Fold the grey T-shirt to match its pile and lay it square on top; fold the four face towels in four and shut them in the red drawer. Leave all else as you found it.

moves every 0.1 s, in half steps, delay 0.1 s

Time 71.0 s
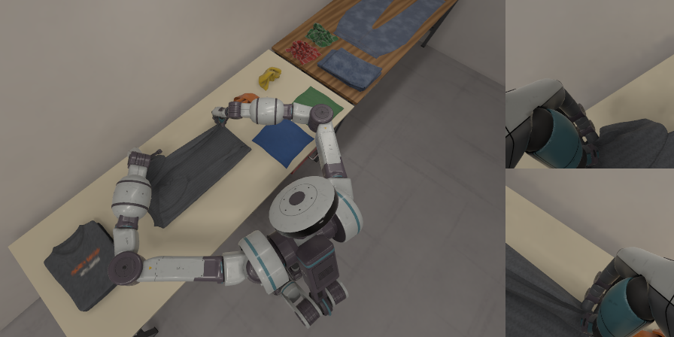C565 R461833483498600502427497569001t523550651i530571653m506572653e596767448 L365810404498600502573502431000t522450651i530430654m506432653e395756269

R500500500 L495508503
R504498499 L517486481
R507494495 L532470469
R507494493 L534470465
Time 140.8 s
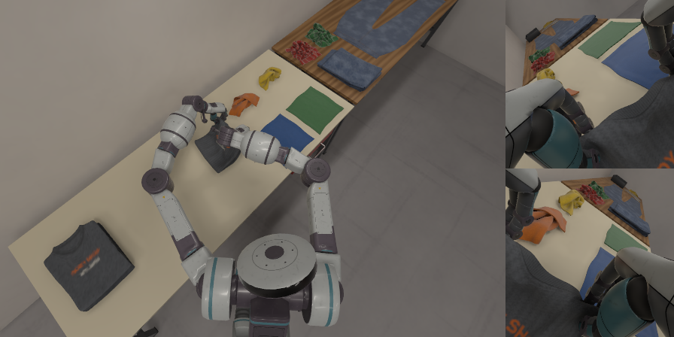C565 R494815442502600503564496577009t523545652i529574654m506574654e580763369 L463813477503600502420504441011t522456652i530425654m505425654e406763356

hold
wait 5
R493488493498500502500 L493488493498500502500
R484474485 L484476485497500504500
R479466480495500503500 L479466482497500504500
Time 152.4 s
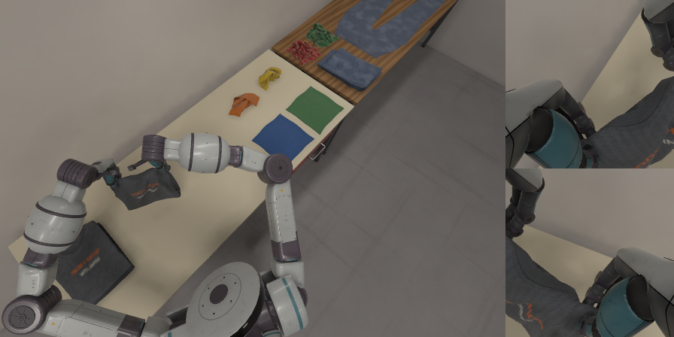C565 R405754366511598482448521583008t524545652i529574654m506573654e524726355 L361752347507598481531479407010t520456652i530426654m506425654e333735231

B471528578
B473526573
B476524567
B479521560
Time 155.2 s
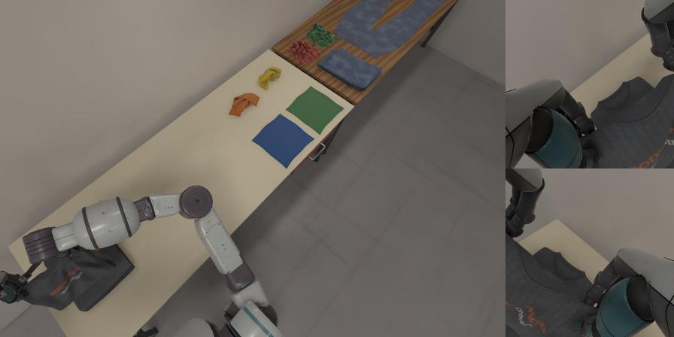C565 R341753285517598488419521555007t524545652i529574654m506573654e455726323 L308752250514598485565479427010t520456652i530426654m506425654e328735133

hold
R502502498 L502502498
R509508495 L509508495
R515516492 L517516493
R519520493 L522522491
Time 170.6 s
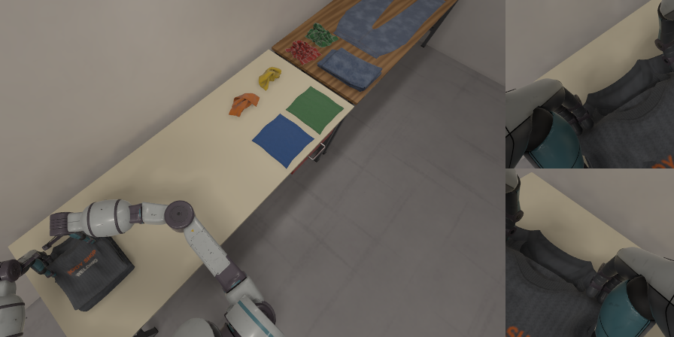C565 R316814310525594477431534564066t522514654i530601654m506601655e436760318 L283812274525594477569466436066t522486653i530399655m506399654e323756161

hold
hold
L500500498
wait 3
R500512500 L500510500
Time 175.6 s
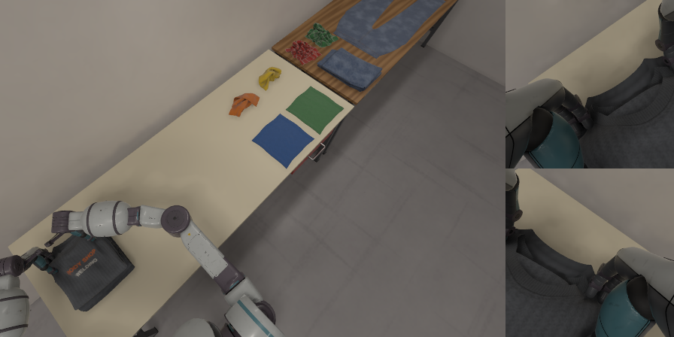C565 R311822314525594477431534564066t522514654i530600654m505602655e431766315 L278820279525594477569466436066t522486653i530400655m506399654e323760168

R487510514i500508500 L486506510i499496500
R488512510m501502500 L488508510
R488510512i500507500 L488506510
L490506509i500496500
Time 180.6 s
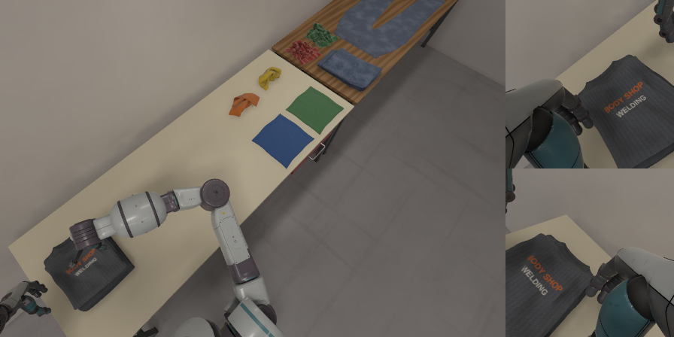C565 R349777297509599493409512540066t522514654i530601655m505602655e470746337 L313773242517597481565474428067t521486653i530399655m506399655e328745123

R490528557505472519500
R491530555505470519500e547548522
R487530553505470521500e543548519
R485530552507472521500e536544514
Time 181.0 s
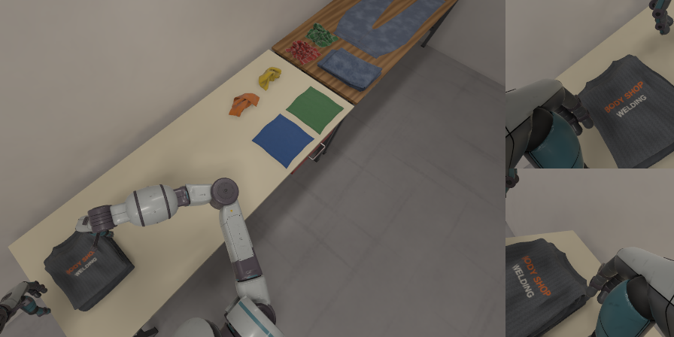C565 R346783308498600497402498520066t522514654i530601655m505602655e479756342 L313773242517597481565474428067t521486653i530399655m506399655e328744123

R484536550505472519500
R482532548503472521500
R482542546501472520500
R478538547496474522500
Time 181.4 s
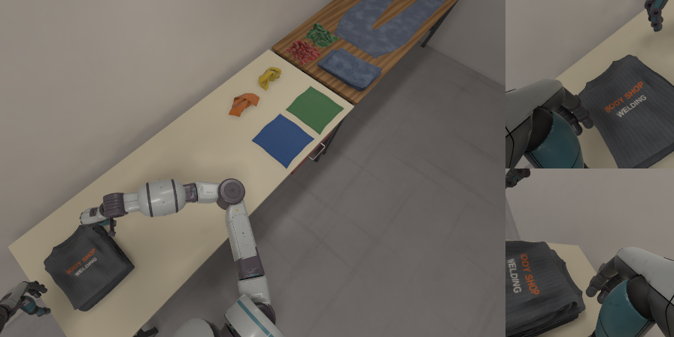C565 R342789318484599499401484499066t522514654i530601655m505602655e485766344 L313773242518597481565474428067t521486653i530399655m506399655e328744123

R478542545494474523500
R478544545492474523500
R478546545492474523500
R479548543492474523500
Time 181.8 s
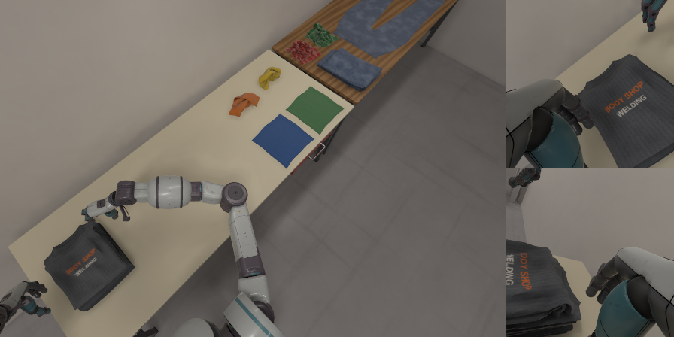C565 R338797327470595492407469482066t522514654i530601655m505602655e488779345 L313773242517597481565474428067t521486653i530399655m506399655e328744123

R479552541492474523500e484578487
R477556539492474523500e473578481
R477556541492474523500e462580473
R475556538492474523500e451572467
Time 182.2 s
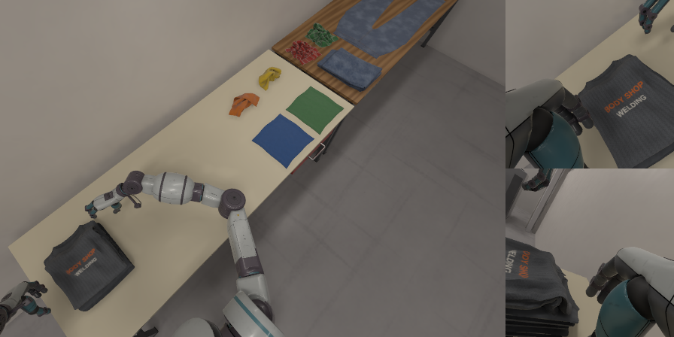C565 R333807335458589480418454467066t522514654i530601655m505602655e484795342 L313773242518597481565474428067t521486653i530399655m506399655e328744123

R478554535494476521500
R485536520498484514500
R493514507499494506500
hold
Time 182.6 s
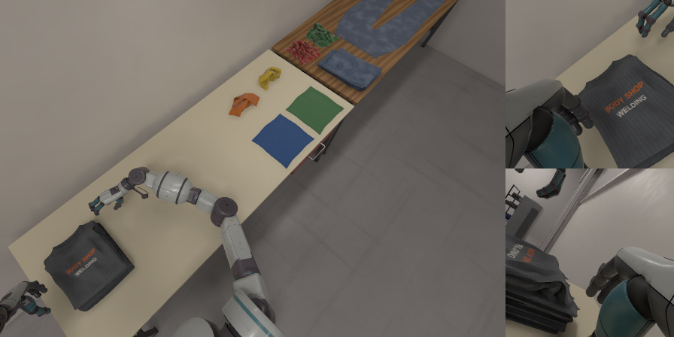C565 R328817342450581469431441457066t522514654i530601655m505602655e475807336 L313773242517597481565474428067t521486653i530399655m506399655e328744123

hold
R499478494504512490500 L487516516504500503500
R496462489505524483500 L470532532507500507500
R494448485508530479500 L463540540509500508500
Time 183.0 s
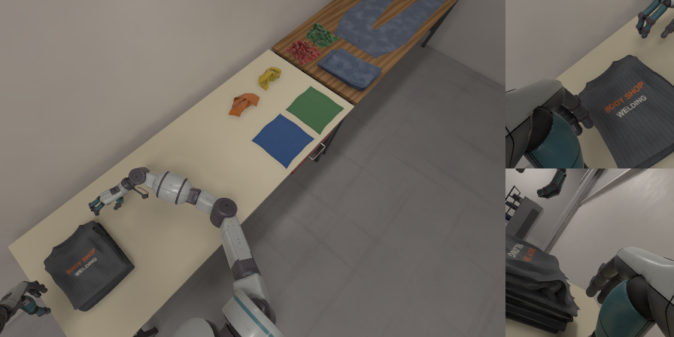C565 R328816341451582470429443459066t522514654i530601655m505601655e475806336 L312774243517597482565475428067t521486653i530399655m506399655e327745123

R495456481508530479500 L463536538509500508500e493512517
R493458481508530479500 L465536539509500510500e495508515
R491464478507528481500e505416517 L467536537511500510500
R491474478507528481500e500420512 L468536535511500510500
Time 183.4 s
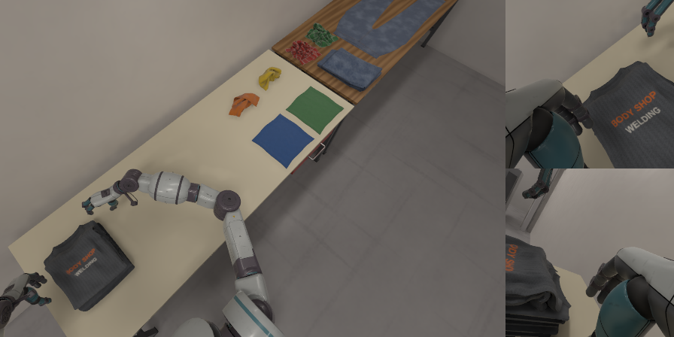C565 R327807339459590484414456473066t522514654i530601655m505602655e480792341 L305781252512598487566483427066t521486653i530399655m506399655e326747127

R488476478507530481500t499499500i500501500m500501500e491424505 L464530535511500508500t500501500i500499500m500499500
R488492476505532481500e484440499 L466532533509500508500
R484496475503532484500t500498500i500502500m500502500e478448496 L466530535507500507500i500498500m500498500
R483498471498534486500i500502500m500502500 L468526535505500505500t500502500i500498500m500498500
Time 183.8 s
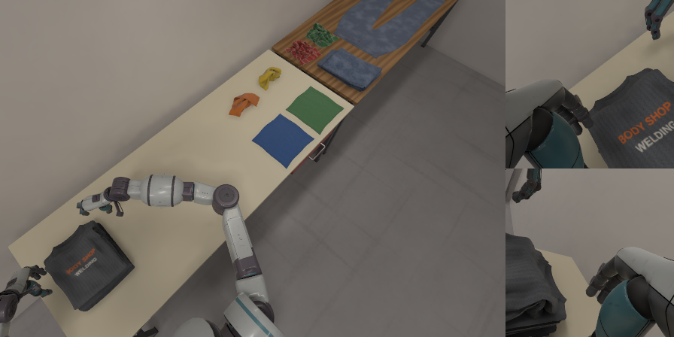C565 R325803335470595496405469490067t521514654i530602655m505602655e478777343 L298788259507600493566490426067t521486653i530398655m506398655e325750130

R481500466498534488500t500498500 L468524535505500505500
R477498466498534488500t500497500i500502500m500503500 L468520533505500505500t500503500i500497500m500497500
R474500461498534488500m500502500 L468520531505500505500t500501500i500499500m500499500
R474502461498534488500t500497500i500503500m500503500 L470520532505500505500t500504500i500497500m500497500
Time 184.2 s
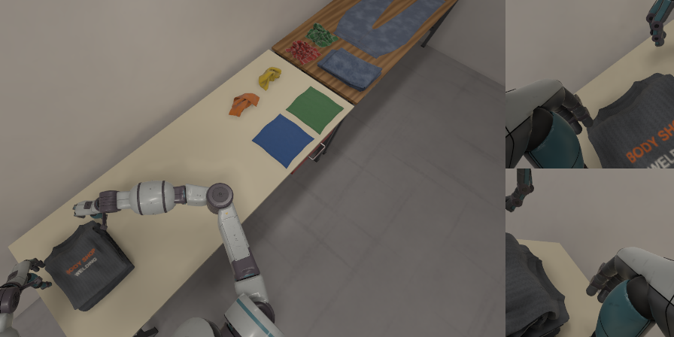C565 R322803329478598500403478513072t521512654i530604655m505604655e472770341 L291793266503600496567495426072t521488653i530396655m506396655e324752135

R472502461498534488500 L471524530505500505500t500502500i500499500m500499500
R474502461498534488500t500497500i500503500m500503500e438468469 L471524528507500505500t500504500i500496500m500496500
R474502461498534488500 L473528526505500505500t500501500i500499500m500499500
R476504463498534486500t500497500i500503500m500503500 L476534524505500505500t500504500i500496500m500496500
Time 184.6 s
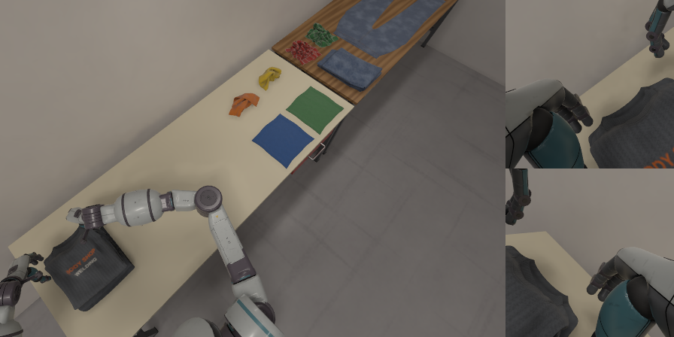C565 R317804321487599502408487537078t521509654i530607655m505607654e461764335 L285797272501600499567499425077t521491653i530393655m505393655e323755140

R477514466498532488500 L478544523505500505500t500503500e498512512
R480538474498526489500 L481558519
R483558479499518494500 L486562514
R492552488499510496500 L492550509
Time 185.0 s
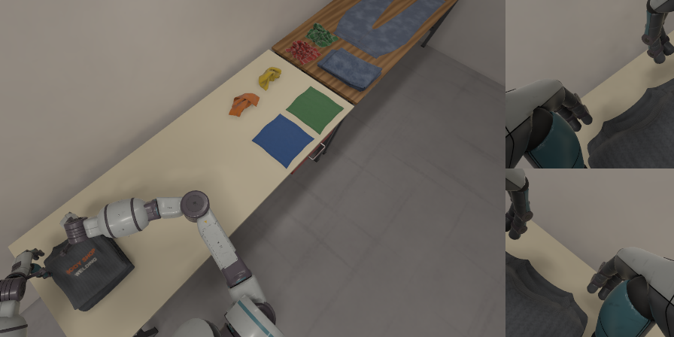C565 R312806315496600502418495557083t521506654i530610655m505610654e449760328 L280805277498600502567503426084t521494653i530390655m505390655e322758144

hold
R500498500
hold
hold
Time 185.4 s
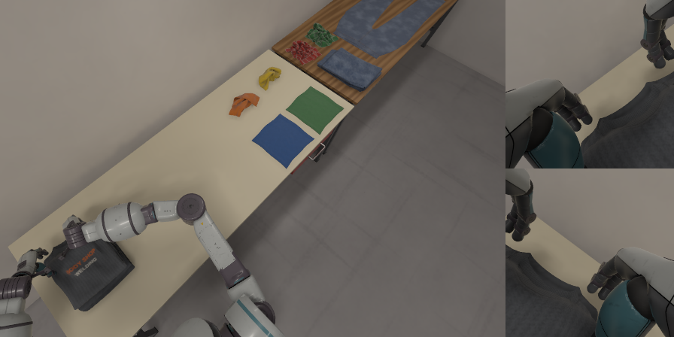C565 R311813313498600502420497560083t521506654i530610655m505610654e446763327 L279812278498600502567503425084t521494653i530390655m505390655e322761145

hold
R498504502 L498504500
R498504502 L498504500
L498502500
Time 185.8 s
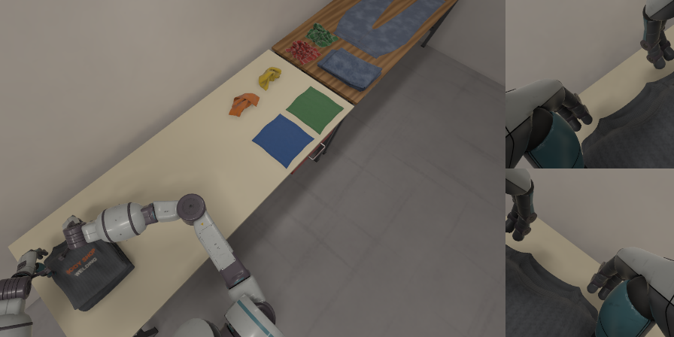C565 R311813313498600502420497560083t521506654i530610655m505610654e446764327 L279812278498600503567503426084t521494653i530390655m505390655e322761144

hold
hold
R500510502 L500508500
R500520502 L500518500
R500526500 L500524500
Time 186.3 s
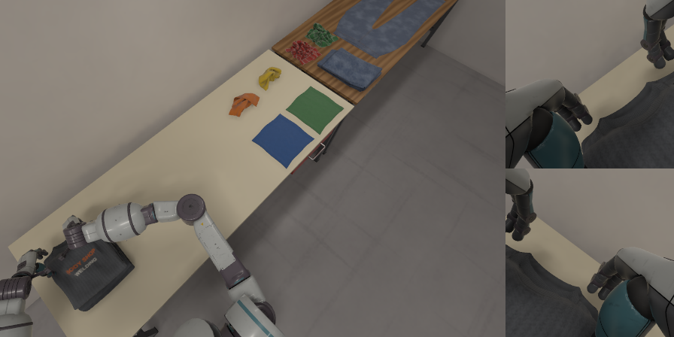C565 R311814313497600502420497560083t521506654i530610655m505610654e446764327 L278812278498600503567503425084t521494653i530390655m505390655e322761144

R500526500 L500524500
R500526500 L500522500
R500524500 L500522500
R500524500 L500520500
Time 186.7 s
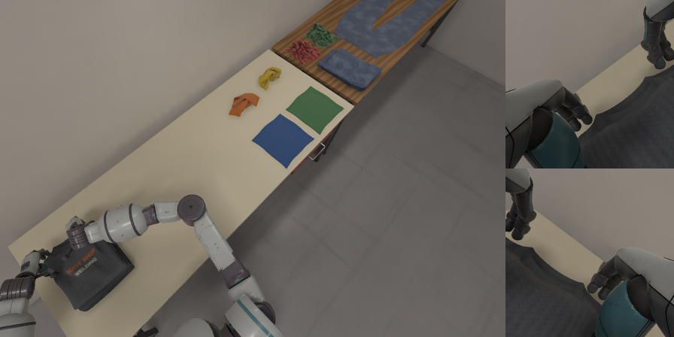C565 R311819313498600502420497560083t521506654i530610655m505610654e446767327 L278817278498600502567503425084t521494653i530390655m505390655e322763144

R500524500 L500520500
L500514500
R500506500
hold
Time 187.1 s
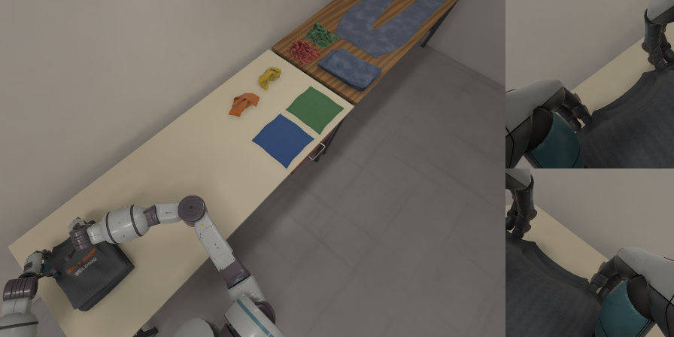C565 R311823313498600502420497560083t521506654i530610655m505610654e446770327 L278821278498600502567503426084t521494653i530390655m505390655e322765144

Rt500499499
Lt501500501
Rt500500499m500498500 Lt501497501m500502500
R498502502t500502500m500499500 Lt501498500i500499500m501500500
Rt500506501i500497500m500498500 L498504502t501495500i500501500m500501500
R497502504t500504501i500498500m500497500 L497504504t500501500i499500500m500501500
R495502503t500505500i500496500m500495500 L497504504t500498500i500503500m500505500
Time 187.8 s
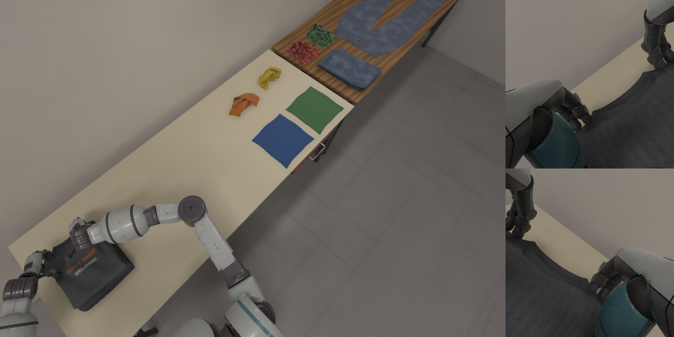C565 R311823313498600502420497560081t521507653i530609655m505609654e446770327 L278821278498600502567503425082t521493653i530389655m506390655e322765145

R495502503t500504500i500496500m500495500 L495504503t500496500i500503500
Rt500504500m500495500 L495504503t501494500i500505500m500505500
R496502501t500505500i500496500m500496500 Lt501495500m500505500
R495502503i500496500m500495500e502494500 L497502504t501494500i500505500m500505500
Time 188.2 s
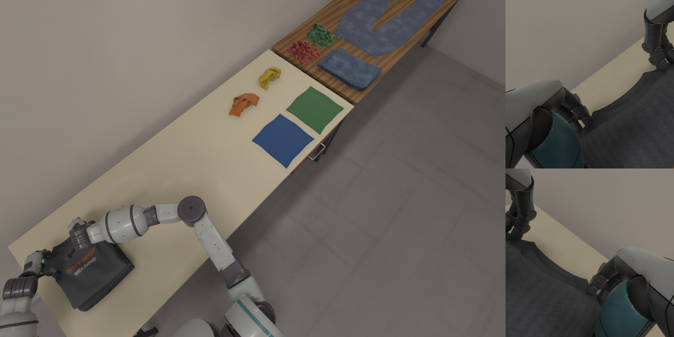C565 R311823314498600502420497560073t521510653i530605655m505603655e446770327 L278821279498600502567503425078t521492653i530393655m506395655e322765145

Ri500496500 Lm500505500
R497502504t500505500i500496500m500496500 L495504503t500494500i500505500m500505500
R496502501i500495500m500496500 Lt500491500i500504500m500505500
R495502503t500506500i500495500m500495500 L495504503t500488500i500504500m500505500
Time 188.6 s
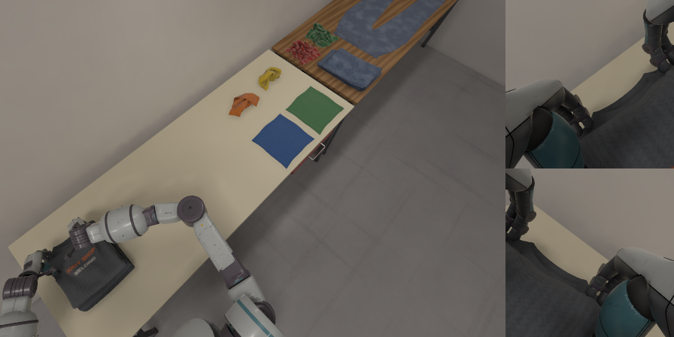C565 R310823314498600502420497560066t521513653i530600655m505598655e445769326 L278821279498600502567503426069t521490653i530398655m506402655e322765146

Ri500494500 Lt500489500i500505500m500504500
R497502504t500506500i500494500m500496500 L495502503t500490500i500505500m500504500e499496504
R495502503t500509500m500497500 Lt500496500i500506500m500504500e499496504
Rt500506500i500496500m500496500 L495504503t500495500i500506500m500504500
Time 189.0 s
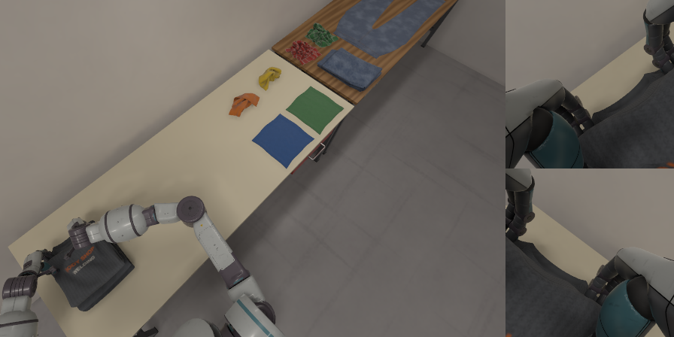C565 R310823314498600502420497560056t521516653i530593655m506593655e445769326 L277821280498600502567503426055t521481653i530404655m506407655e322765146

Rt500505500i500496500m500496500 L495504503i500506500m500504500
R496504501t500506500i500495500m500495500 Lt500493500i500506500m500504500
R495502503 L497502504t500499500i500502500m500501500
R495502503t501507500i500496500m500496500 L495504503t500494499i500504499m500502499
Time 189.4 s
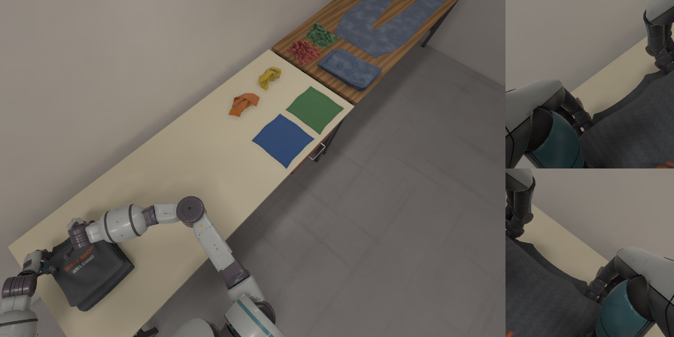C565 R309823315498600502420497560046t521521653i530588655m506588655e445769326 L277821280498600502567503426048t521480654i530412655m506412655e322765147

Rt501506500i500496500m500497500 L495504503t501489498i500506498m500503499
R495502503t500507500i500495500m500496500 L497504504t501486498i500508498m500504499
Rt500507500m500496500 L497504504
Rt500508500 L497504504t500492499i500504500m500503500
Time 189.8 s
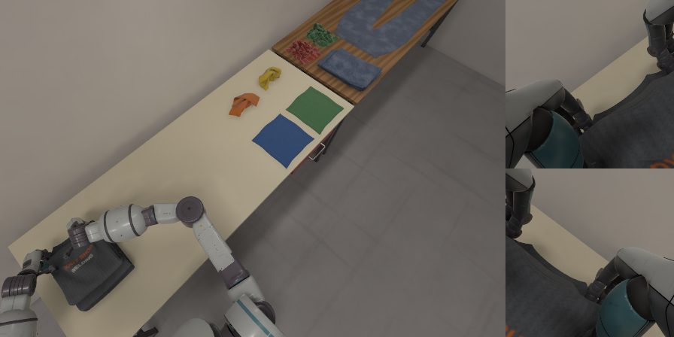C565 R308823315498600502420497560037t521526654i530583655m506583655e444769326 L276821281498600502567503426036t522473653i530418653m506416654e321765147

R498502502t500508499 Lt500493499i500503500m500503500
Rt500506499i500495499m500498500 Lt500493499i500504500m500503500
Rt501509498i500492498m500497499 Lt500493499m500503500
Rt501512497i500490498m500496499 Lt501493499i500504499m500503500
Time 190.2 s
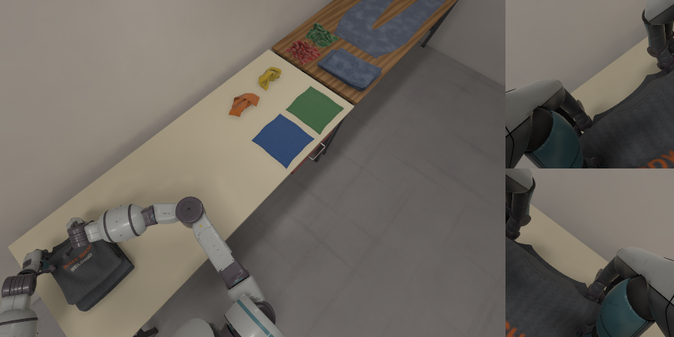C565 R308823315498600502420497560028t521532654i530581655m506580655e444769325 L276821281498600502567503426027t522468652i530422653m506419654e321765148

Rt501512497m500496499 Lt501493499i500504499m500503500
Lm500503499
Ri500495498m500497499 Lt500493499i500504500
Lm500502500
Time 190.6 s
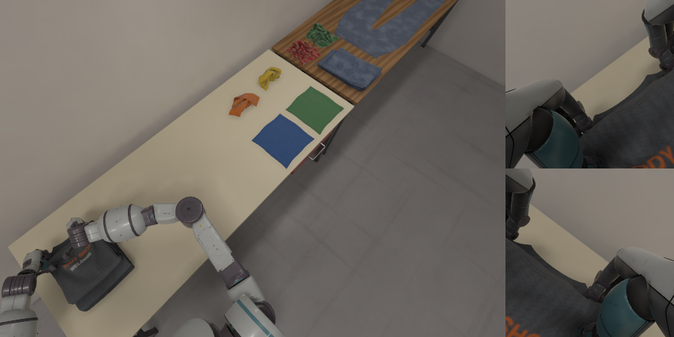C565 R308823315497600502420497560018t522537652i530575654m506577654e444769325 L276821281498600502567503426022t522466652i530425653m506423653e321765148

Rt500508498i500494498 Lt500493499i500504499m500502500
Ri500495499 Lt501492499i500504499m500503500
Li500505499m500503500
hold
Lt500491498i500505499m500503500
R497502504 L497502504i500505499
R492496509 L491496507m500503499
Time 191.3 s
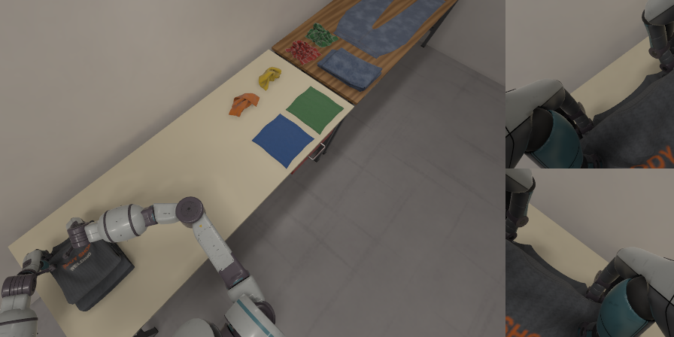C565 R308823315497600502420497560017t522538652i530574654m506576654e444769325 L276821281498600502567503426018t522464653i530427654m506426654e321765148

R488488512 L486490512t501490498i500505499m500503499
R485484516 L481488515
R485486518i500495499 L481488515
R483490519502500502500m500498500 L481490515t500491498i499506498m500503499
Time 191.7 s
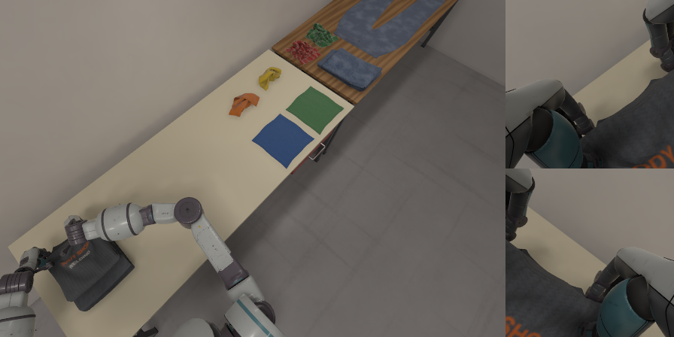C565 R306821318498600502420497560016t522538652i530574654m506576653e443769324 L273819283498600502567503425015t522462653i530428654m506427654e321764150

R481494517 L481494517502500502500e501492520
R481498517502500502500t500508498i499495498 L481498519
R481500519503500505500m500497499 L479500517504500503500
R482500521i500495498e495498495 L479500517504500503500
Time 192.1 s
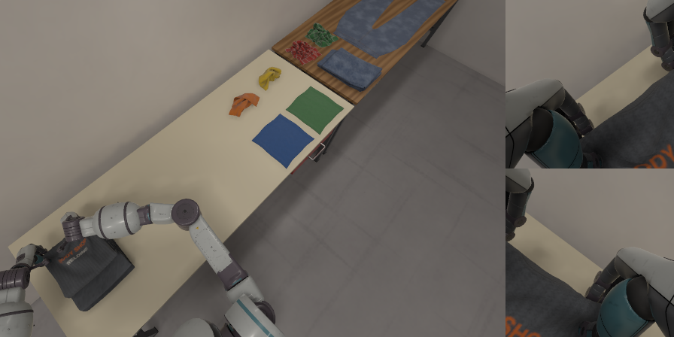C565 R302819322497600503420496560015t522538652i530573654m506575654e440768323 L269817287497600503567504425014t522462653i529428654m506428653e322763155

R483500519503500505500e493496495 L479500517503500505500t501491498
R481498519503500505500 L481500519503500505500
R481500517503500505500 L481502517503500505500
R481502519 L481502519504500503500
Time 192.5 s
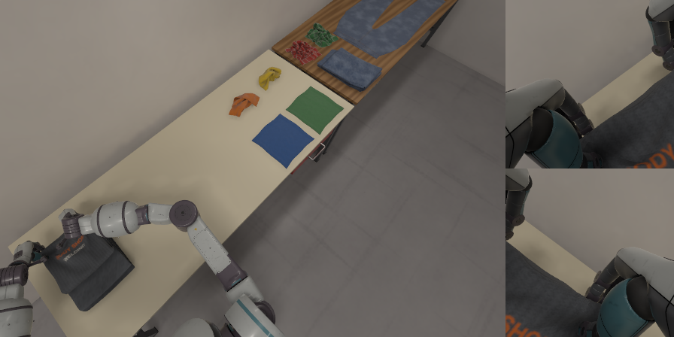C565 R298819326494600505420492560015t522538652i530573654m505575654e438768321 L265817290495600505566507426014t522462653i529428654m506428653e322764158

R481504519504500503500 L481502519504500503500m500503500
R481502519503500505500 L481502519504498503500
R481502517503500505500 L481502517503498505500
R481502517503500505500 L481500517503500505500t501490498i500506499
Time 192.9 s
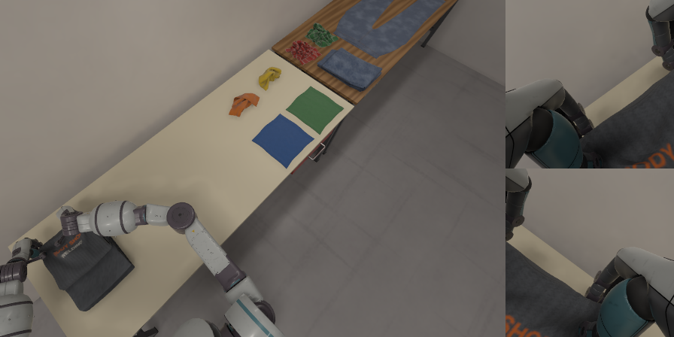C565 R294820329491599507421489560015t522539652i530573654m505575654e436769319 L261818294494600507567510426013t522462653i529428654m506428654e322766162

R481502517 L481502519504500503500
R481502519501500504500 L479504519504500503500m500503499e502502523
R481502517501500504500 L481504517t501489498i500508498m500504499e503500521
R488502510t501508499 L490500511502500502500e503498509
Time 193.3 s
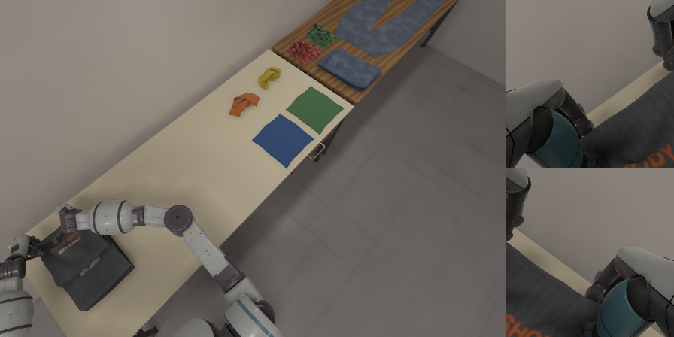C565 R290820333489599508421487560015t522539652i530573654m505575654e433770317 L257818298492599509566513426013t522462653i529428655m506428654e322767167

hold
Lt501488497i500508497m500505498
R502500500502500500500t500508498i499494498 Li500509497
R500500500
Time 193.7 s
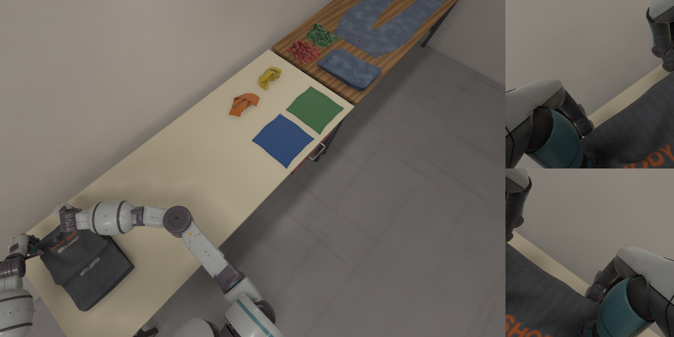C565 R289820334489599508421486559014t522539653i530573654m505575654e432771316 L256818299491599510566513426012t522462654i530429655m505429654e323766168

hold
Rt500508498
hold
R502498500
L500498500
R500498500
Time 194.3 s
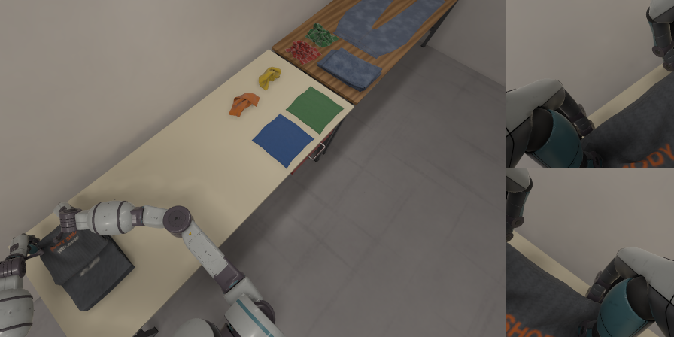C565 R289820334489599509421486559014t522539653i529573654m505575654e432771316 L256818299491599510566513426012t522462654i530429655m505430654e323766168

hold
hold
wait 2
R500500502t501507498i500495499 L498500502t500489497i500506498m501503499
R497500504t500503499i500499500m500501500 L497500504t500492498i500502499m501500499
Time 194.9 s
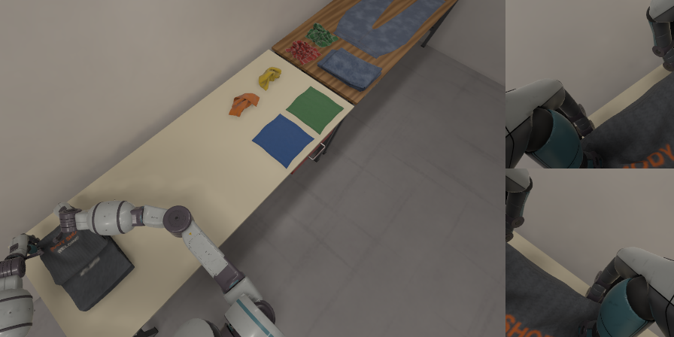C565 R289820334489599509421486559014t522539653i529573654m505575654e432770316 L256818299491599510566513426012t522462654i530429655m505430654e323766168

R495500503t500496500i500507500m500506500 L497500506t500499500i500494500m500494500
R495500503t500498500i500504500m500503500 L497500504t500497500i500497500m500496500
R495500505t500496501i501507500m501506501 L495500503t499500500i500495500m500494500
Rm500503501 L495500503t500498499i500498499m500497500
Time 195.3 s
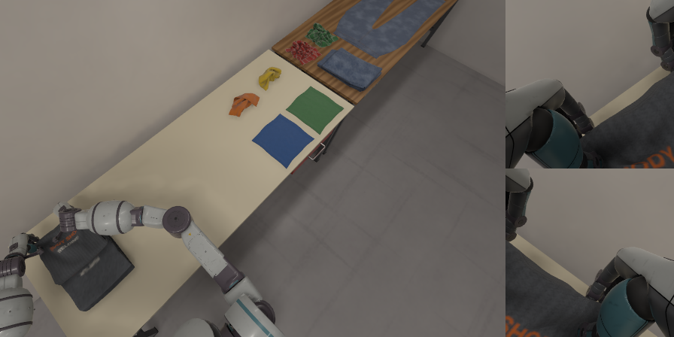C565 R288820334489599509421486559023t522536653i529579654m505579654e432771315 L256818300491599510566513426018t522462654i530424655m506424655e323766169

R495498503t500494500i501508500m500505500 L495500505t500501499i499495499m500494500
R495498503t500498500i500501500m500501500 Lt500499499i499499499m500499500
R495500503t500497500i500502500m500503500 L497498506t499502499i500496500m500498500
R495500503t500499500 L497498504t500503500i500498501
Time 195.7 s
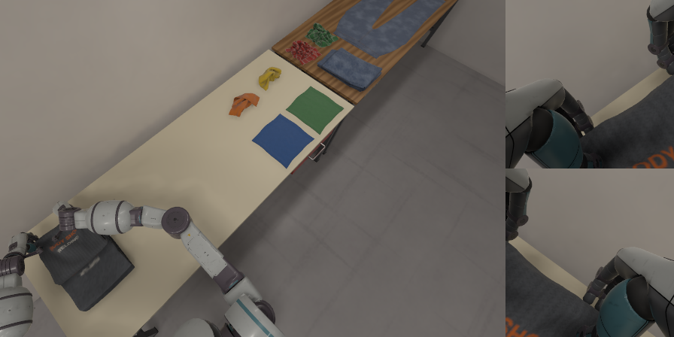C565 R287820335489599509421486559033t521531653i530586655m506584654e431771314 L255818300491599510566513426023t522463653i529420654m506419655e323767170

R495500503t500496500i500504500m500505500 L497498506t500506500i500496500m500496499
R495498503t500499500i499501500m500501500 L495500503t500503501i500499500m500498500
R497500504t500497500i499503500m500503500 L495500503t500505500i500497500m500495500
R497500504t500499500i500501500m500501500 L495500503t500502500i500499500m500498500
